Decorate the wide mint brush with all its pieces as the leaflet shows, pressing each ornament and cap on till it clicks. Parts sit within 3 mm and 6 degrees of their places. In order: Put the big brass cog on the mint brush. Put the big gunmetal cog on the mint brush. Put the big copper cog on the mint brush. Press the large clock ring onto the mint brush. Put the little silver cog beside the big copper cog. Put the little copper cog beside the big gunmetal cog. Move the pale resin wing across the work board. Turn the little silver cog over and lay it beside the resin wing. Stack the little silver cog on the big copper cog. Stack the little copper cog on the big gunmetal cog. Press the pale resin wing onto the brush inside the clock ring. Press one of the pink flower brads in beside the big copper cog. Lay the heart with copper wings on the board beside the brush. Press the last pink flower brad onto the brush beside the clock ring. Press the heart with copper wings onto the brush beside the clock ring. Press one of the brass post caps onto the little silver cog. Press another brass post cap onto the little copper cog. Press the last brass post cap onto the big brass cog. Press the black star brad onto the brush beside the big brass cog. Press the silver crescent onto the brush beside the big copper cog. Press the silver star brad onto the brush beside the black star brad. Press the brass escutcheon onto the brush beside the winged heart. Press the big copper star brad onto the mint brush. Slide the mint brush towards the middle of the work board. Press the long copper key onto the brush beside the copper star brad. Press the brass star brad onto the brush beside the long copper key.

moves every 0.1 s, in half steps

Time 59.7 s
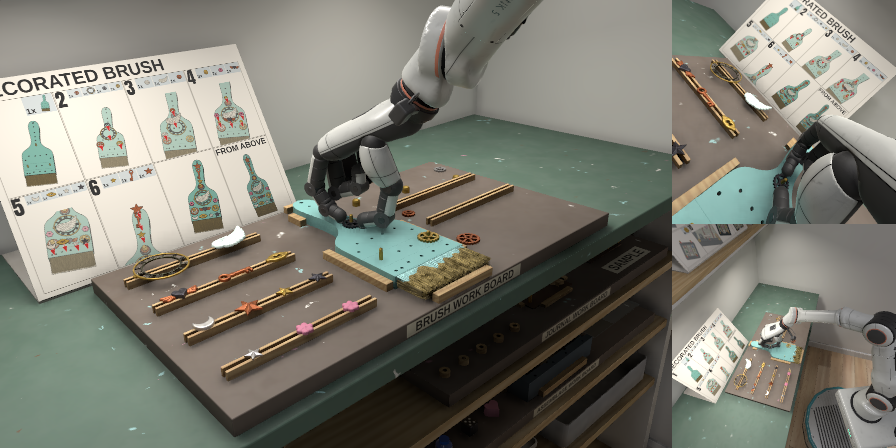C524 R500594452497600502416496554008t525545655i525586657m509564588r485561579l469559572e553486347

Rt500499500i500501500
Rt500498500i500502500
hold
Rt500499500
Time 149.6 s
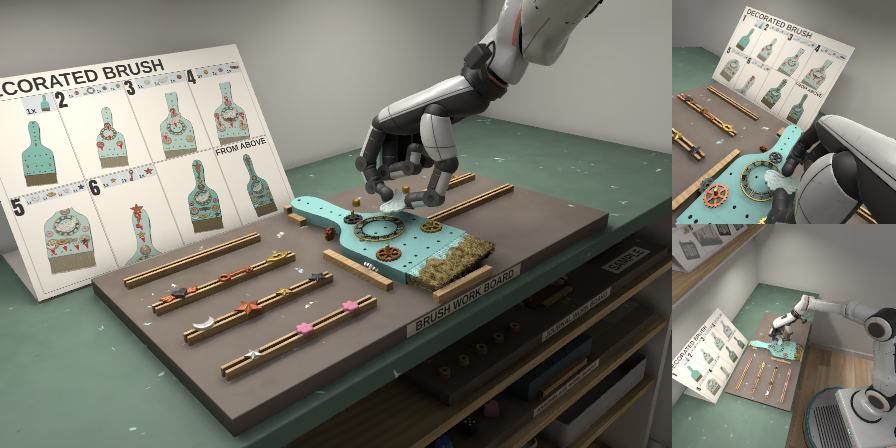C524 R517585450479596479422497562010t525543656i526585656m509563589r486561579l469560572e561487349

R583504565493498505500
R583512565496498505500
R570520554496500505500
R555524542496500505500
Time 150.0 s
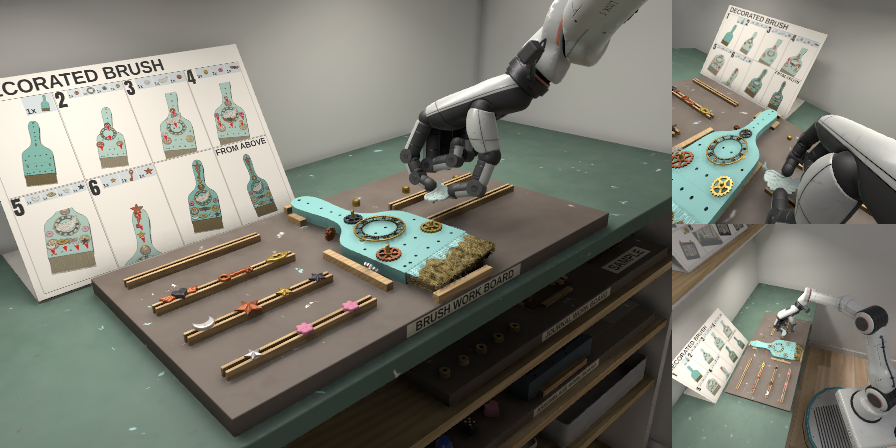C524 R534588462476594475421496561003t525548654i526581654m509563589r486561579l469560572e567497363

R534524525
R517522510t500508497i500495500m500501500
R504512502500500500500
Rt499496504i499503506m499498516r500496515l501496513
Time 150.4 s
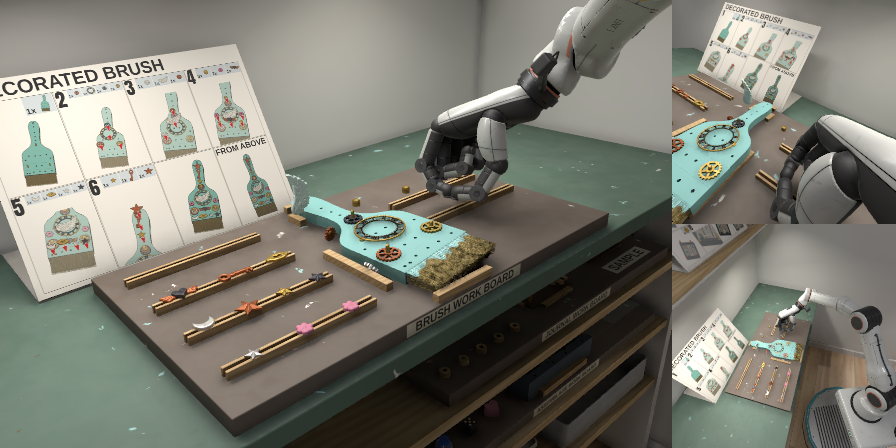C524 R537592465475593474421496561000t525557651i527574652m509564589r486561580l469559572e570502368

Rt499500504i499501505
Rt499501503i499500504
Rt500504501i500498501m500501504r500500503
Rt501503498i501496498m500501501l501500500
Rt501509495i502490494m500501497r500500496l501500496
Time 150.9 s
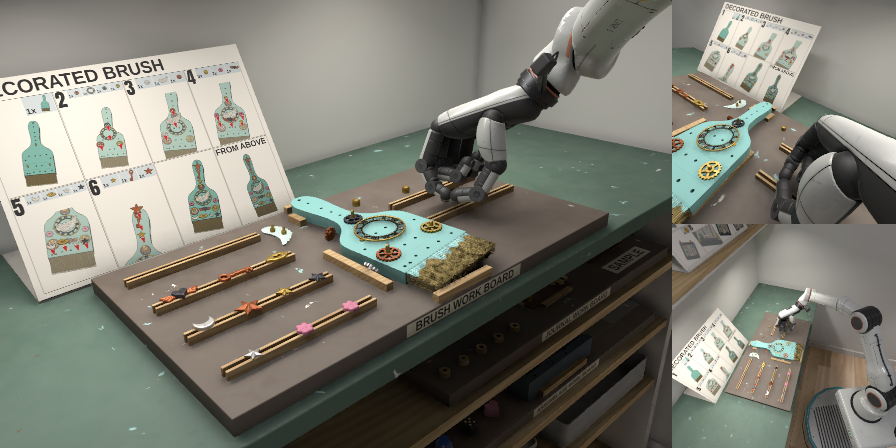C524 R537592465475593474421496561000t524557655i526576657m509561605r486557594l470555585e570502368

R501496497t501507496i502492495m500500495l501501496
R501486497t500502499i500497499r500500496l501501496
R493478497502500499500t500499500i500499500m500500497r500500497l501500498
R468476495507498495500t500494500i499506500m500500501r499500500l501500500
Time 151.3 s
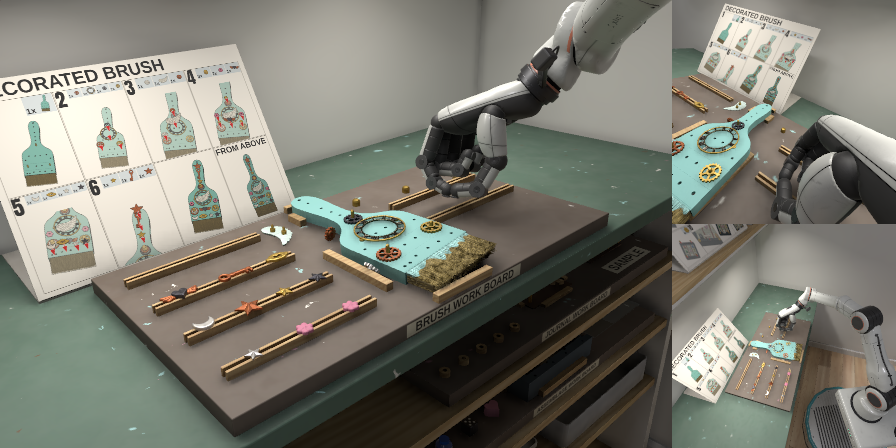C524 R537590465475593474421496561000t524557654i527574657m509562600r486557589l470556580e570501368

R439482488510494493500t500486501i499515500m500500503r500500503l500500502
R411486486513494491500t500483501i498519500m500500503r500500503l500500503
R395488484513494491500m500500503r500500503
R387490483513494491500t500494500m500500503r500500502l500500502
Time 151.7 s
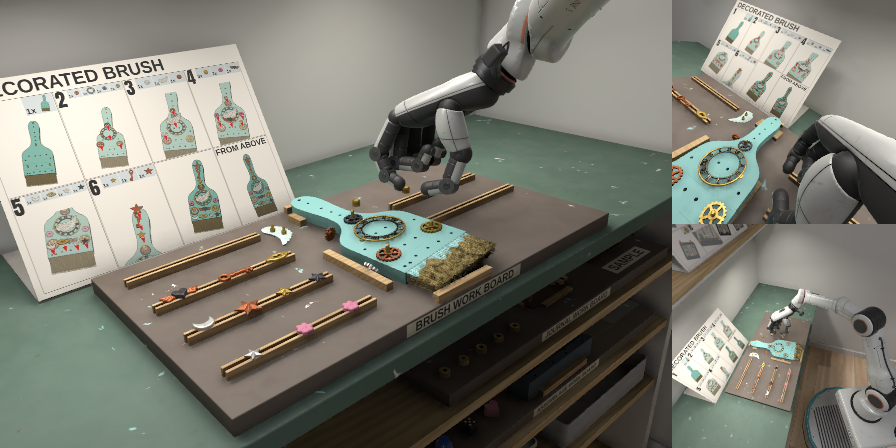C524 R519587463482596481418496557015t524541655i525593657m509562603r486557592l470556583e562496362

R388494482513494491500m500500503r500500502l500499502
R386496481514494493500
R389498483514496493500
R389502483514496493500t500501500i500499500
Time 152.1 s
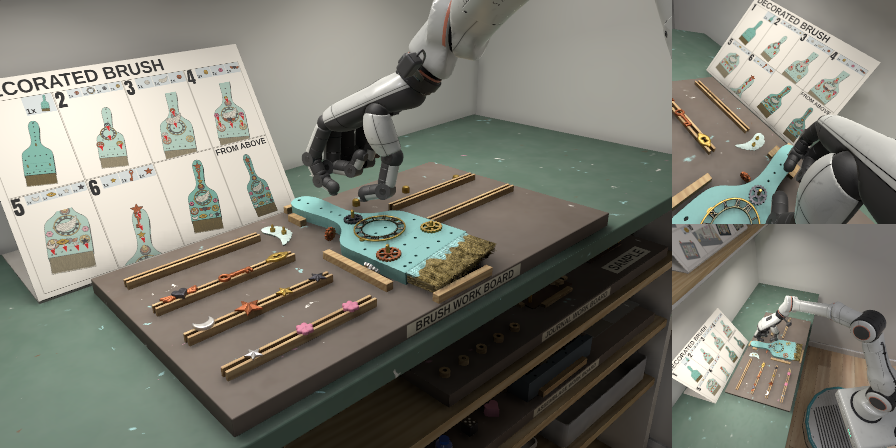C524 R496587460489599489416497554018t524539655i525594657m509562605r486557594l470555585e552493357

R393504481514494493500
R407508484514494493500
R429512488514496493500
R456514492511496495500
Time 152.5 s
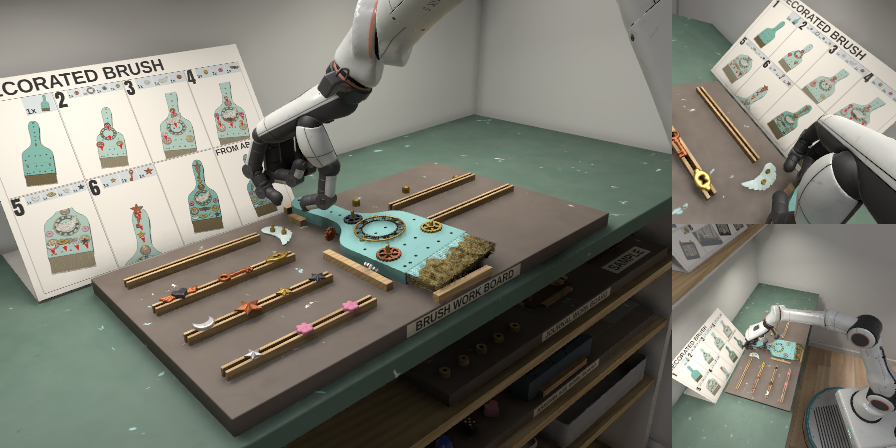C524 R476589458496600498413498550016t524540655i525594657m509562605r486557594l470555585e544493355

R474514494507498500500
R491508497
R499502498503500501500
hold
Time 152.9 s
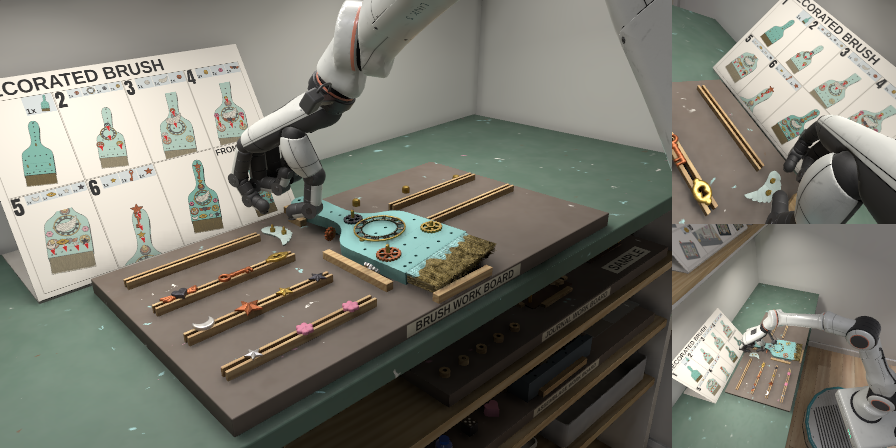C524 R473591458497600501413497549016t524540655i525594657m509562605r486557594l470555585e542493355

hold
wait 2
R503496498
hold
hold
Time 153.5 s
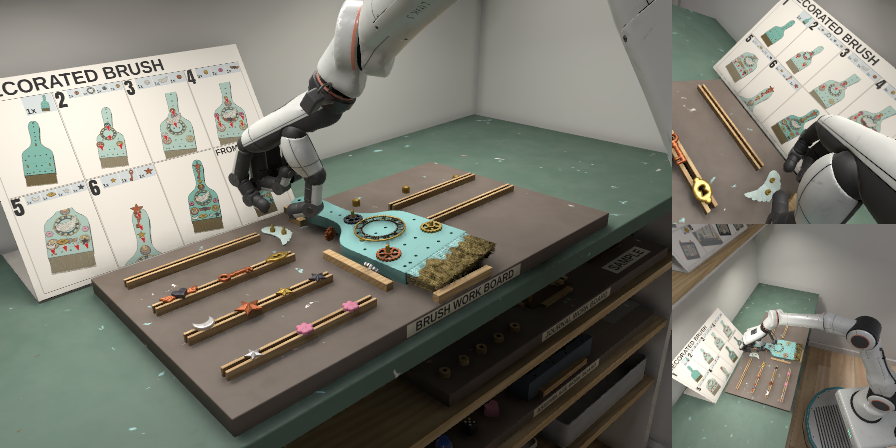C524 R473591458497600502413497549016t524540655i525594657m509562605r486557594l470555585e542493355

R502498499
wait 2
R501504497
R500512493
R498516489
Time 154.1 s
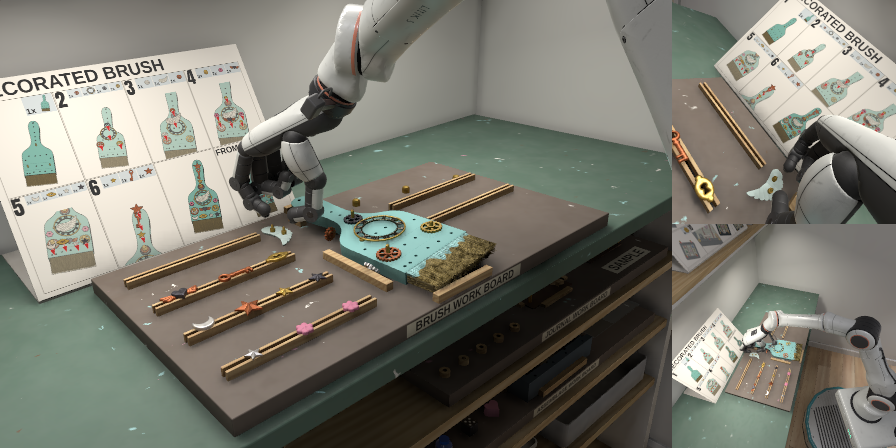C524 R473593457497600502413497549016t524540655i525594657m509562605r486557594l470555585e542493355

R498516489
R498514494
R501512497
R501508497
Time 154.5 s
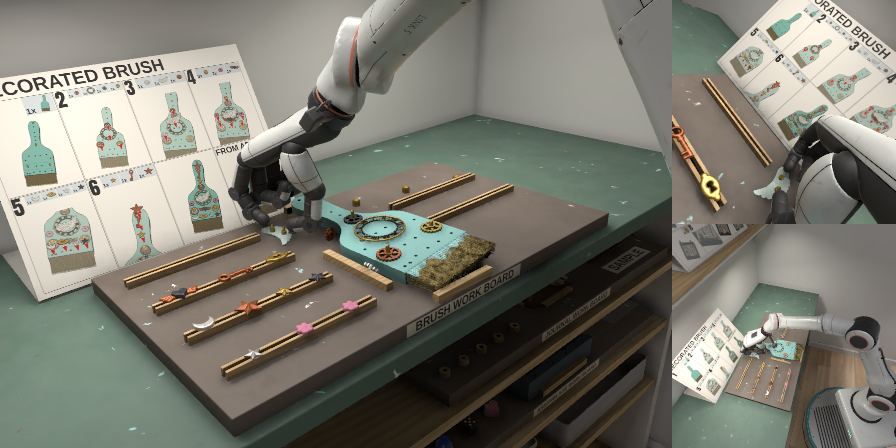C524 R473596456497600502413497549016t524540655i525594657m509562605r486557594l470555585e542493355

R501504497
hold
hold
Rt500503500i500496500
Rt500504500i500495500
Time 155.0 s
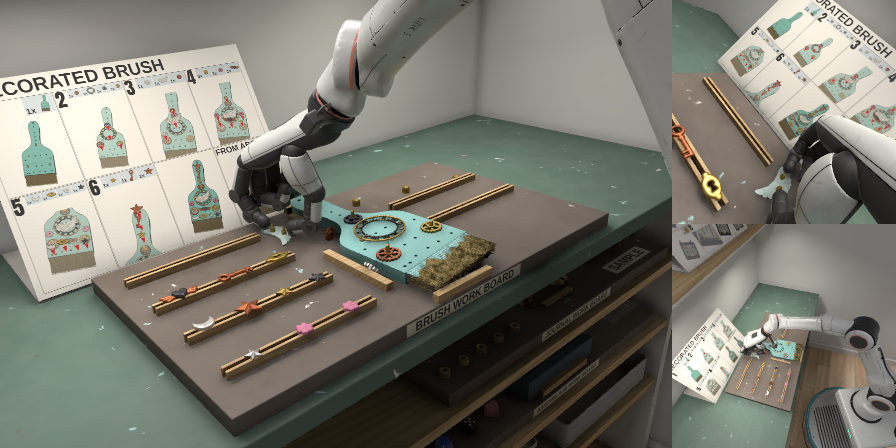C524 R472597456497600502413497549014t524541655i525592657m509562605r486557594l470555585e542494355

Rt500504500i500495500
Rt500503500i501495500
Rt500502500i501495500
Rt500502500i501495500
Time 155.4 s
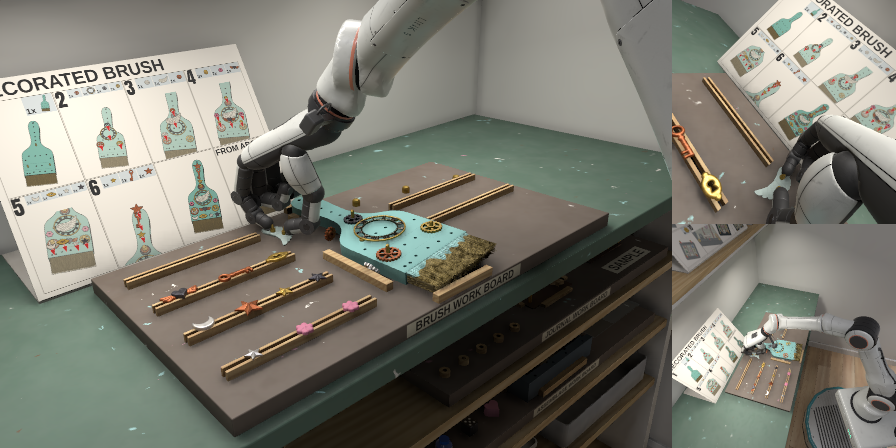C524 R472597456497600502413497549008t525544655i526587657m509562605r486557594l470555585e542494355

Rt500499499i500499499
Rt500502498i500497498m500500497r500500497l500501498
Ri500498498m500499495r500500496l501500496
Rt500504499i500497499r500500496l501501496
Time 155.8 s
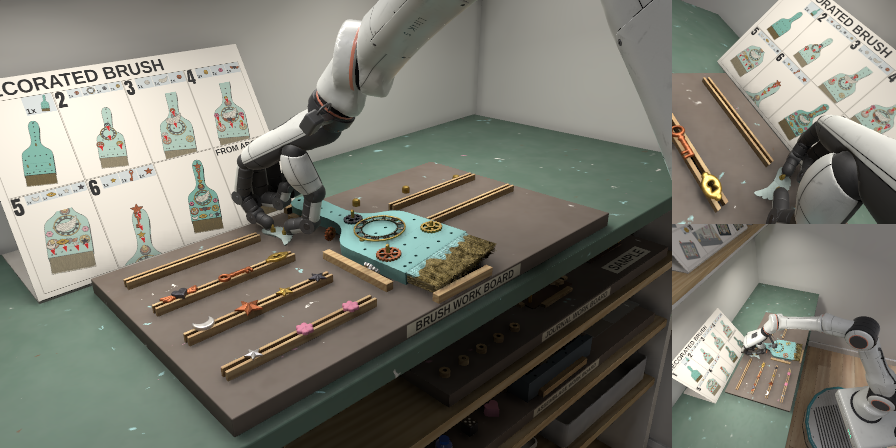C524 R473597456497600502413497549008t524544654i525586656m509561602r486557591l470555582e542494355

Rm500500495r500500496l501501496
Rm500500496r500500496l501501496
Rm500500496r500501496l500501497
Rm500501497r500501497l500501497
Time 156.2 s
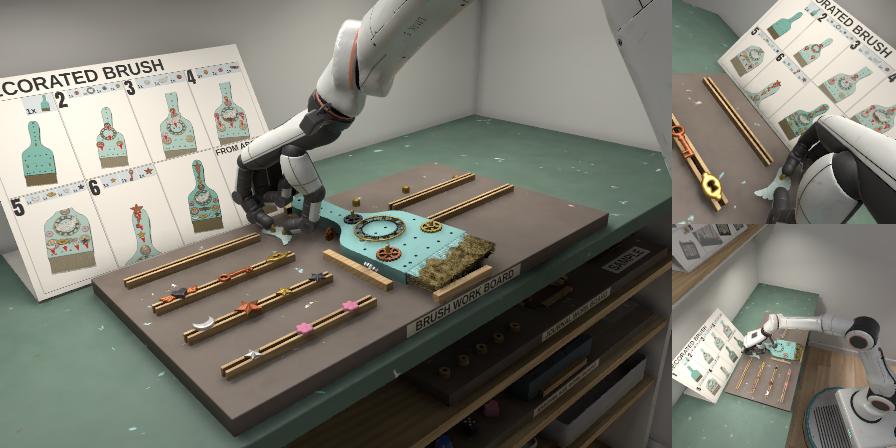C524 R473597456497600502413497549008t524544655i525586657m509561597r486557586l470557578e542494355

R501498497500502500500
R500496493500508500500m500501498r499502498
R503496486500516500500
R502496482500524500500
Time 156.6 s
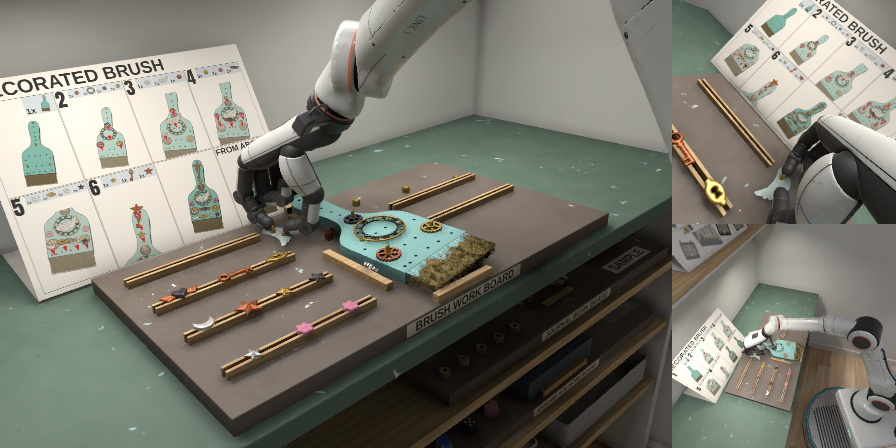C524 R473597455497600501418497556008t524544655i525586657m509562594r486559584l470558576e542492353

R501496477500530500500
R500496476500532500500
R501498477502530499500
R502500482502524499500
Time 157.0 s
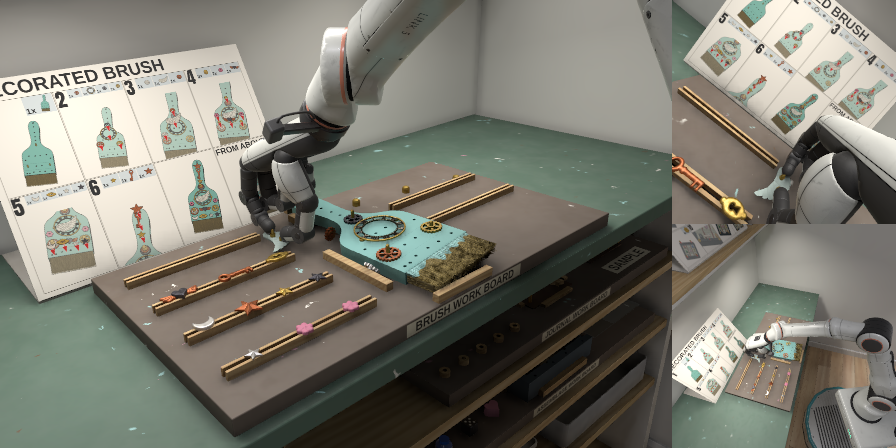C524 R473597450497600502433497574008t524544655i525586657m509562594r486559584l470558576e542488346

hold
R501500497
R502500499
hold
hold
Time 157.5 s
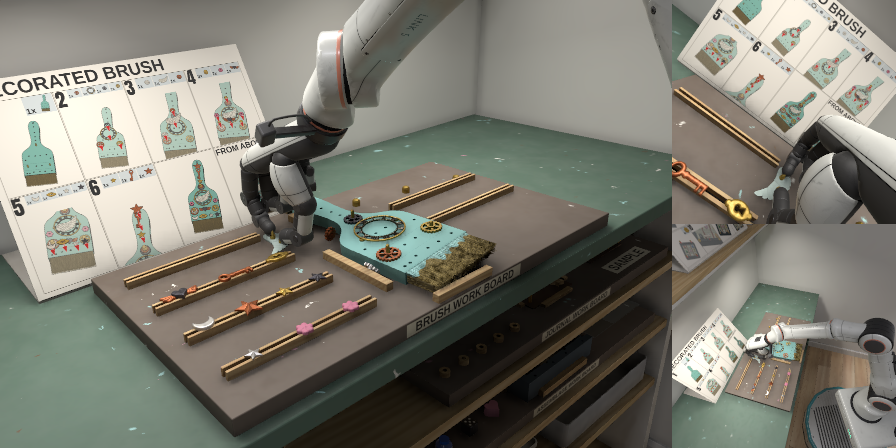C524 R473597449498600502435497576008t524544655i525586657m509562594r486559584l470558576e542487344

Rt501503499
Rt500501500i500499500
Rt500499500i500501500
hold
Rt500498500i500502500
Rt500497500i500503500
hold
Rt500499500i499503500m500500504r500499503l500499502
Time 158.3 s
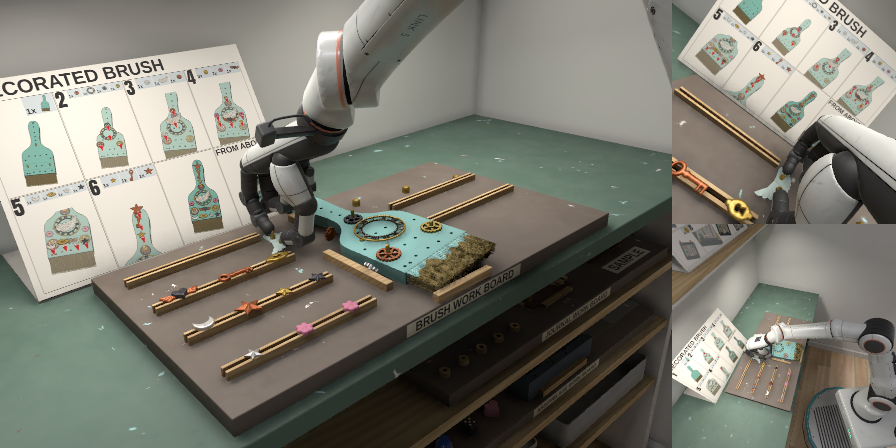C524 R473597449498600502435497576013t524541655i525589657m509562594r486559584l470558576e542487345

Rt500501500m500499507r500498506l500500504
R502496499m500500508r500499507l500500504
Rm500500506r500499506l500500504
R502486499r500500503
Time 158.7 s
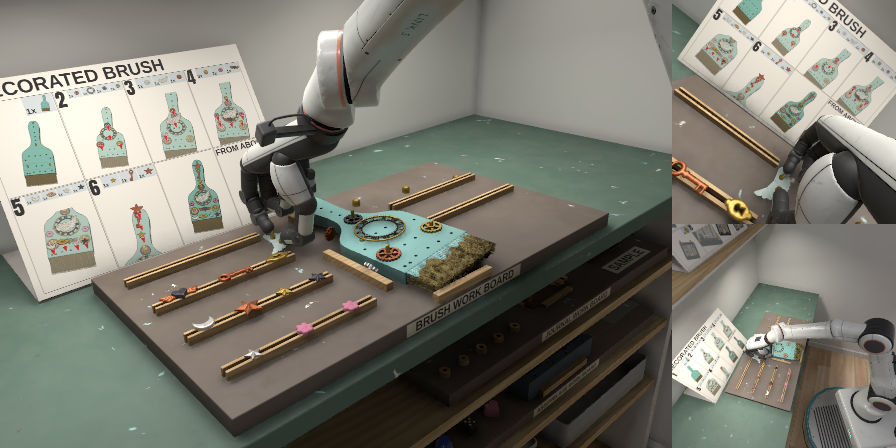C524 R473597449498600502435497576013t524542655i524591657m509562603r486557592l469557581e542487344

R501474497500502500500m500500503r500500502l500500502
R502474499501512502500t500499500r500500502l501500502
R502486499502526506500
R501494497500534507500l501499501
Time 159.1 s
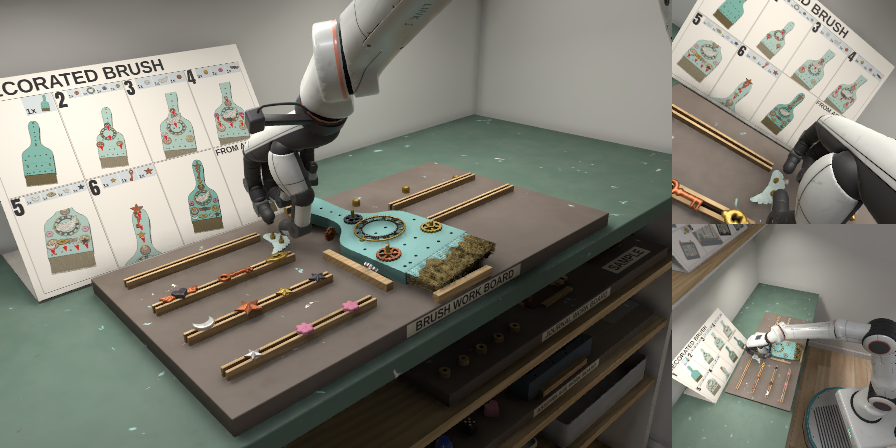C524 R473593450495600503445495583013t524542655i524591657m509561605r486557594l469557584e543486342

R501494497500532507500
R502496496502532506500l501499501
R503494498502530506500
R501494497502528506500
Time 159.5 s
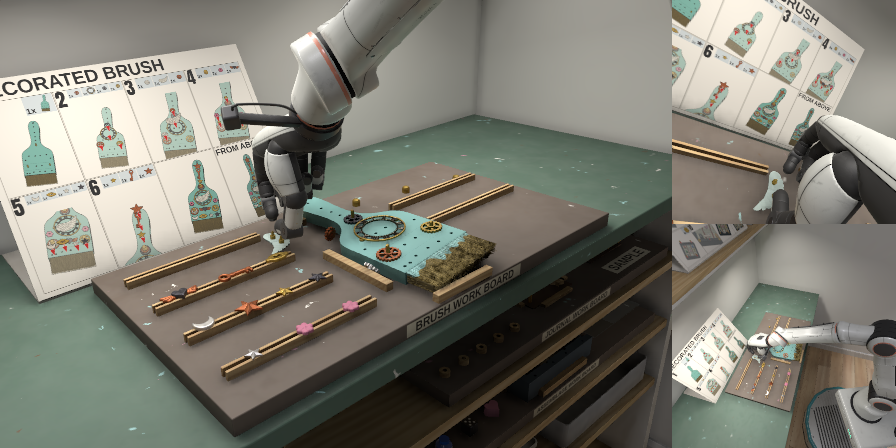C524 R473592449490599504466493594014t524541655i524591657m509562605r486557594l470556584e543484338

R501496497502530506500
R502496496502534506500
R502494496502534506500
R503492498502536506500
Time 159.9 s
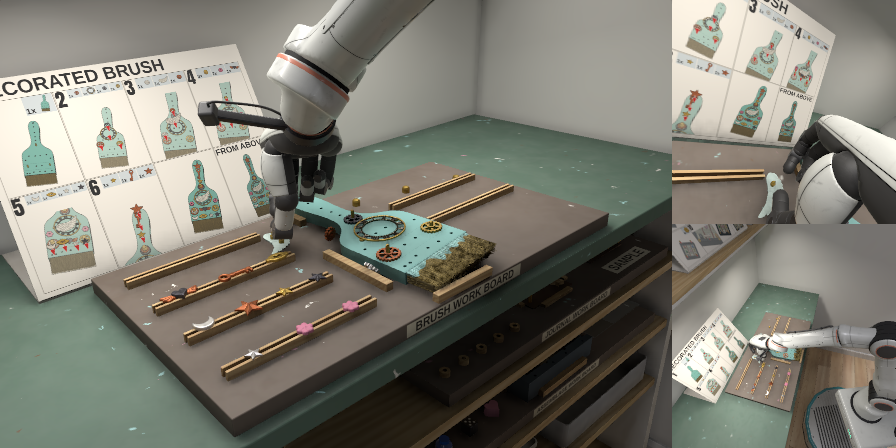C524 R473591449486599508491491599014t524541655i524591657m509562605r486557594l470556584e542484336

R502494496500536507500
R502494496500536507500
R502496496502538506500
R502496496502538506500
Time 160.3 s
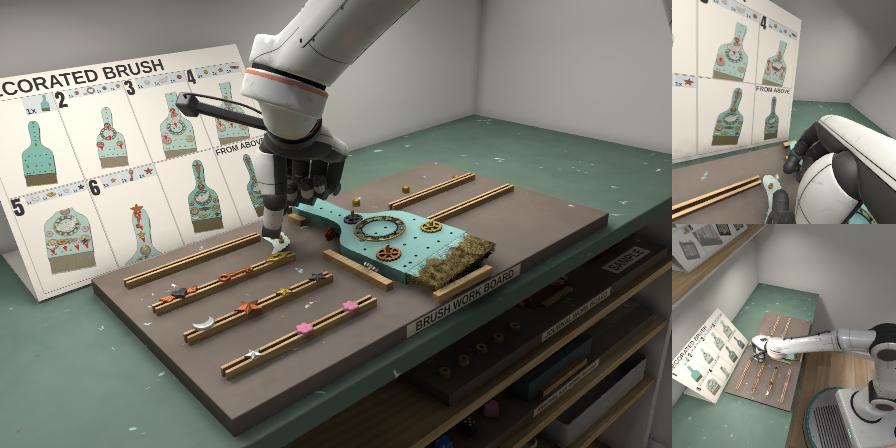C524 R473590449483598513519491598014t524541655i524591657m509562605r486557594l470556584e540484335

R502498496500536507500
R504500495500536507500
R503504493500536507500
R502504496500536507500
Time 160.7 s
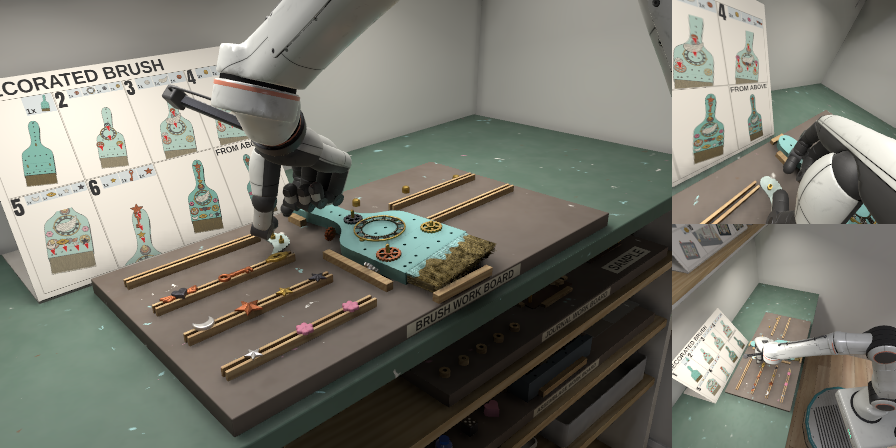C524 R474591448480596518546493589014t524541655i524591657m509562605r486557594l470556584e536485336

R502504496500536507500
R502504496500538507500
R501504497500536507500
R499506496500536507500
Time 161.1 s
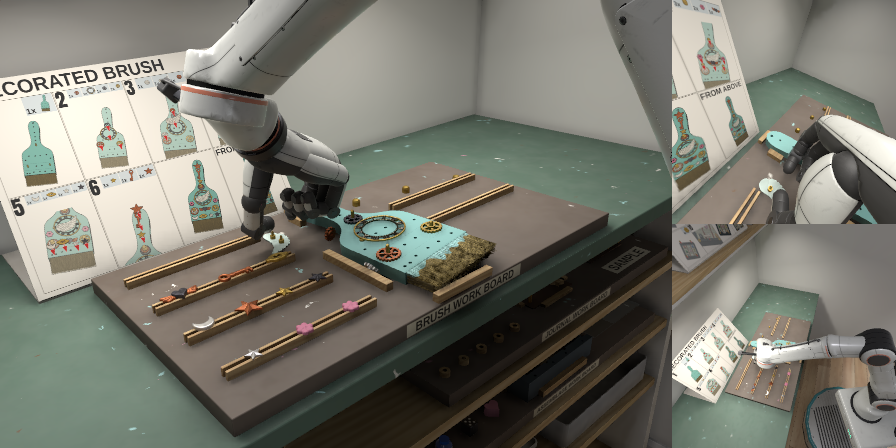C524 R474591448480595524568496573014t524541655i524591657m509562605r486557594l470556584e532487338

R501506494500536507500
R501502497500536507500
R499500498500530507500
R501502497499522506500
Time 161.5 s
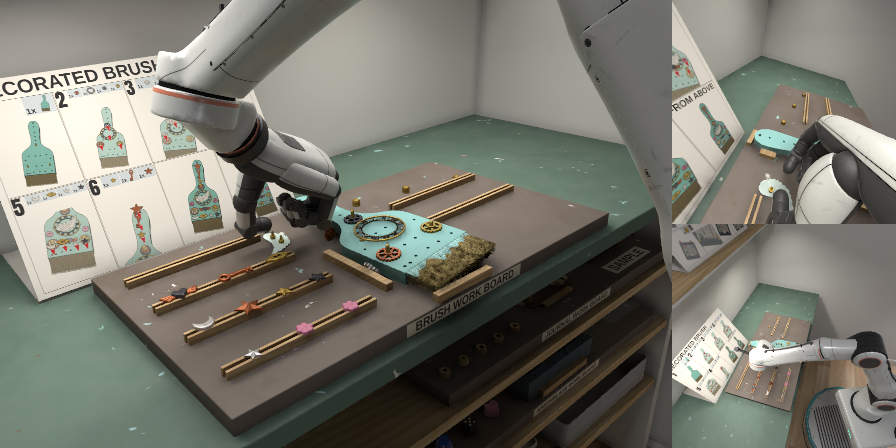C524 R474592448481594529584500554014t524541655i524591657m509562605r486557594l470556584e527491341

R502500499499512503500
R502498499
hold
hold
R501506502500498500500
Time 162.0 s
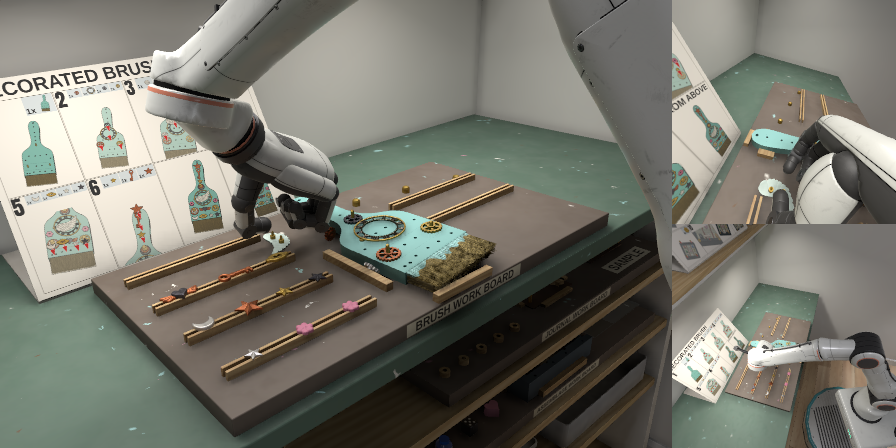C524 R474592448482594530586501551014t524541655i524591657m509562605r486557594l470556584e526491341

R501512504500496500500
R499516506
R498512504502498499500
R498510501502498499500
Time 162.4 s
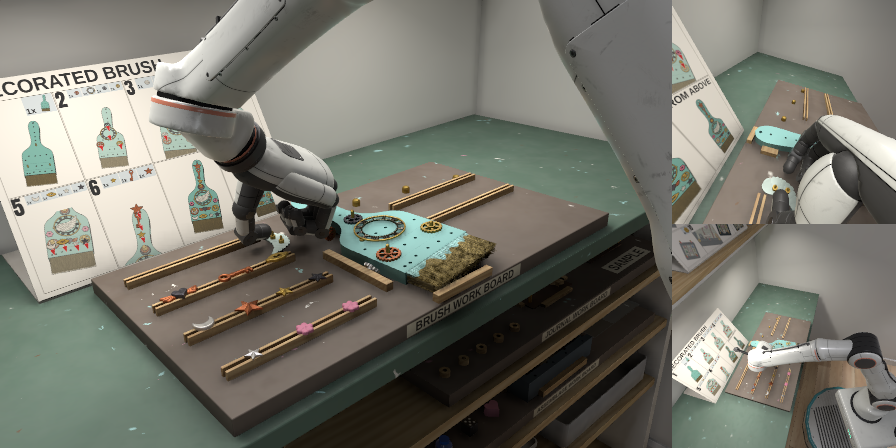C524 R473596449482594529585500552014t524541655i524591657m509562605r486557594l470556584e525493343

R502510499
hold
R502504499
R502502499
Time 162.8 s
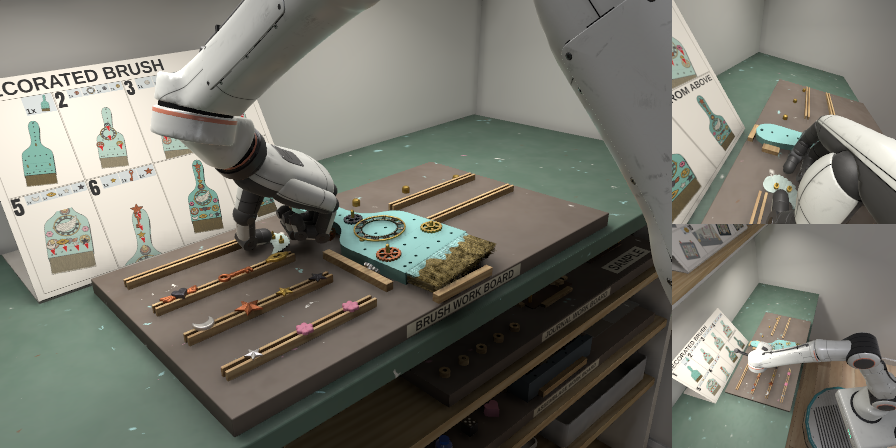C524 R473597449482594529585500553014t524541655i524591657m509562605r486557594l470556584e525493343

R502502499
hold
Rt500503500i500497500
Rt500505500i501495500
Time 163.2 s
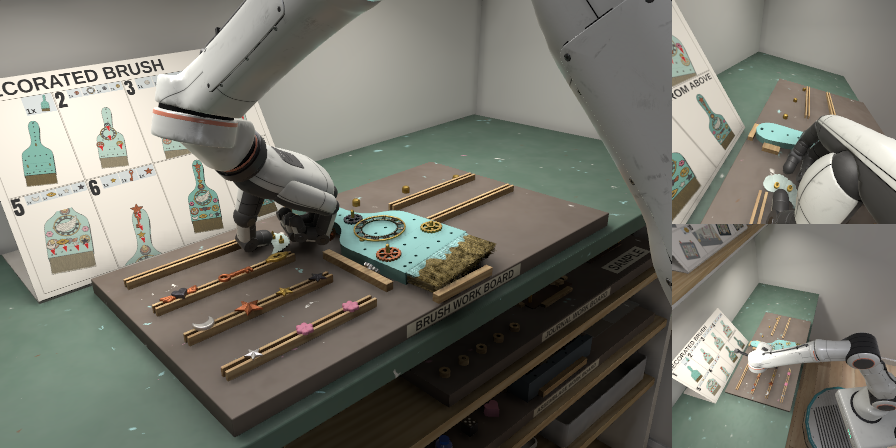C524 R473598449482594529585500553012t524543655i525590657m509562605r486557594l470556584e525493343

Ri501494500
Rt500503500i501494500
Rt500499500i500498499
Rt501502498i501496497m500500498r500500497l500500498
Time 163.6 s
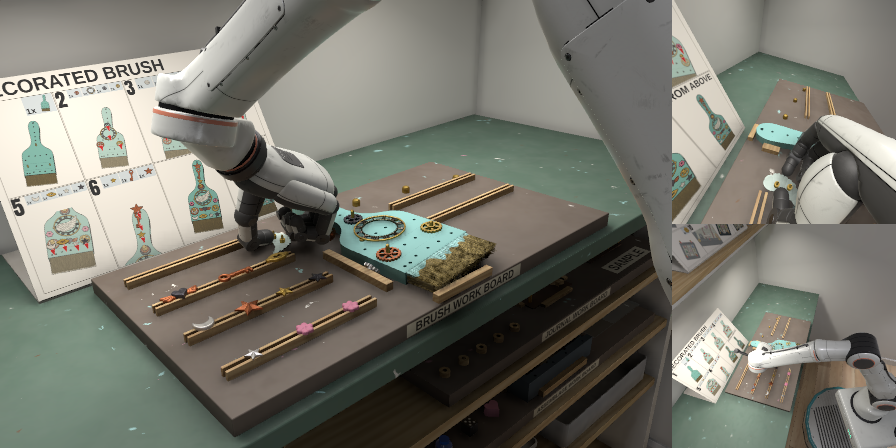C524 R473598449482594529585500553009t524544655i525587657m509562605r486557594l470556584e525493343

Rt501506497i501494496m500499495r500500496l500500496
Rt501507497i501493497r500500496l501500496
Rt501509497i501492497m500500495r500500496l501501496
Rm500500495r500500496l501501496
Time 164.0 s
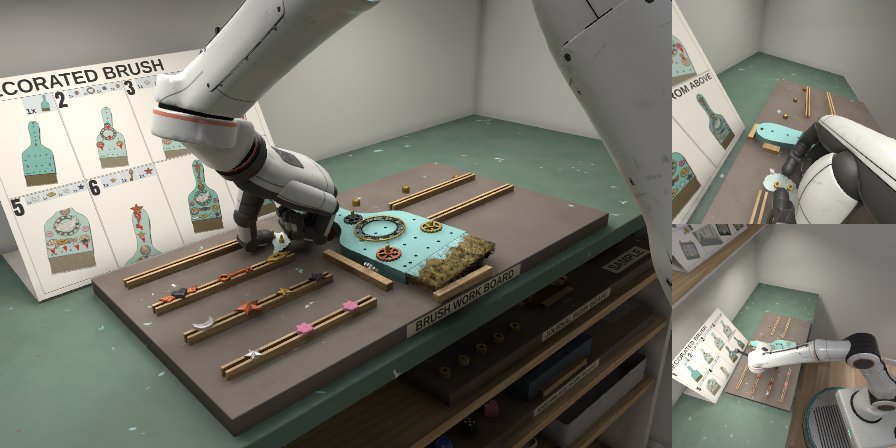C524 R473598449482594529585500553009t524544655i525586657m509561599r486557589l470556579e525493343

Rr500500496
Rm500500496r500501496l500501497
Rm500500496r500501496l500501497
hold
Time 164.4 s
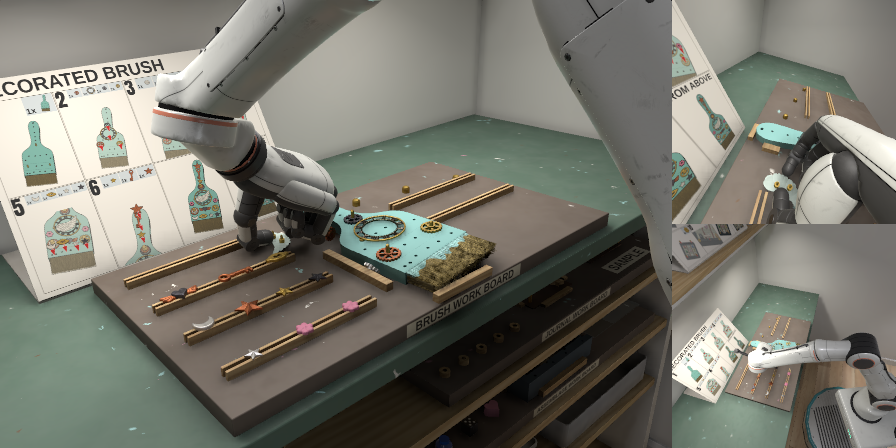C524 R473598449482594529585500553008t524544655i525586657m509561594r486557584l470558575e525493343

R502492499m500501496r500501496l500501497
R501486497
R501476497
R502468499m500502498r499502498l500501499
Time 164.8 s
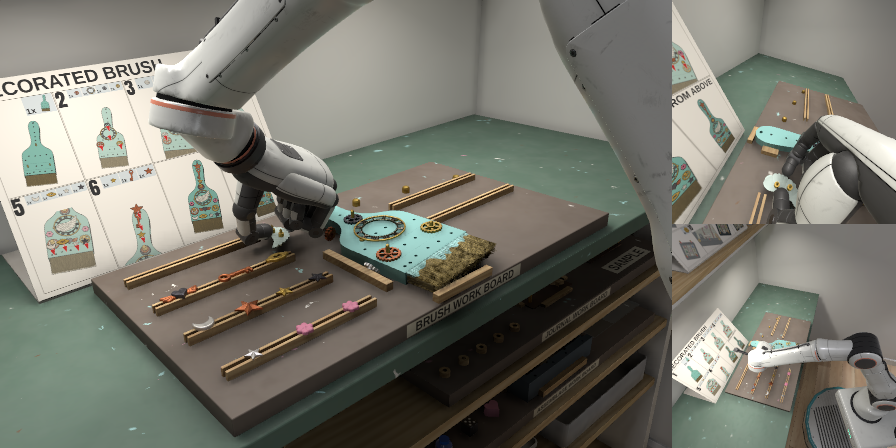C524 R473594449482594529585500553009t524544655i525586657m509562590r486558581l469559573e525492343

R500460500
R500458500
R502472499r500502499
hold
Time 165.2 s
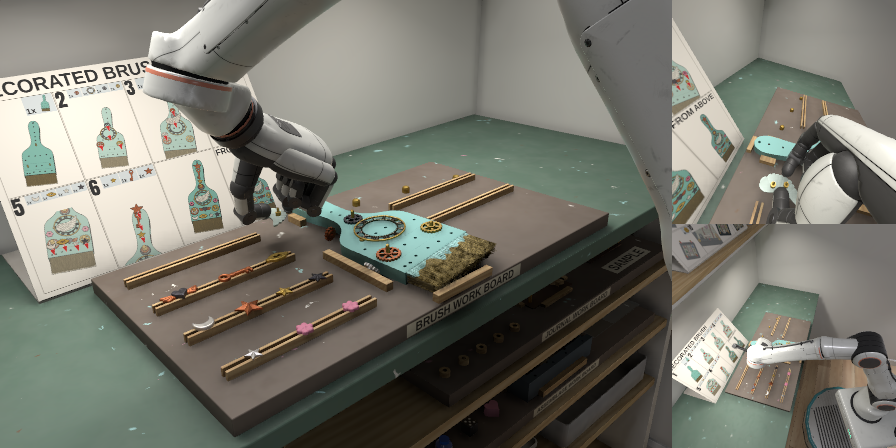C524 R473588449482594529585500553009t524545655i525586657m509564589r486560579l469560572e527491341

hold
hold
R502482499
R502466499
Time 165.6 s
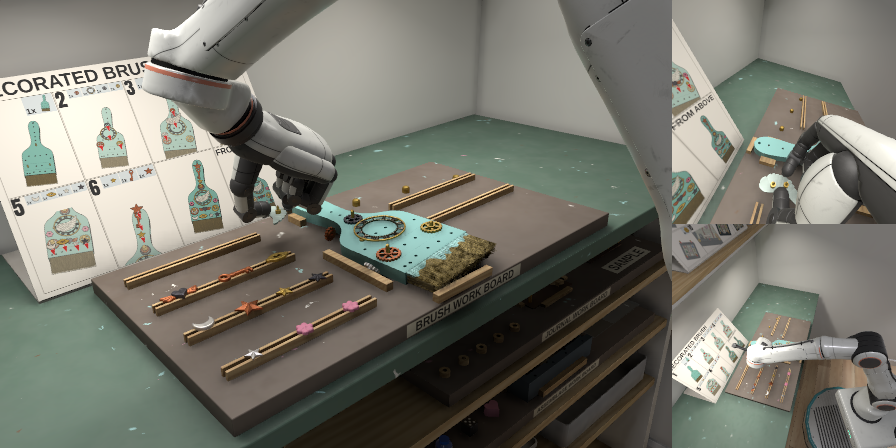C524 R473586449482594529585500553009t524545655i525586657m509564589r486561579l469560572e527490341

R502452499
R503452498498500501500
R516466499497504502500
R530482499496510505500
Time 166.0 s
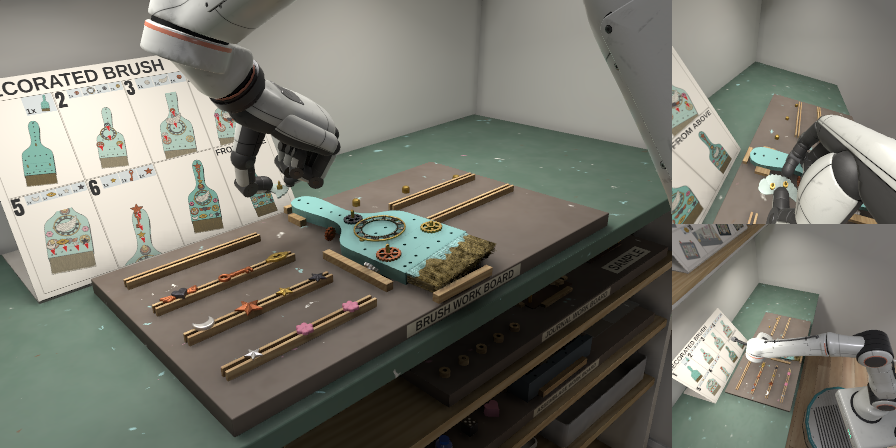C524 R475578449481594529585501552009t524545655i525585657m509564589r486561579l469560572e530488339

R541490496494516509500
R549488493491518511500
R556486491489522512500
R560486488487524513500
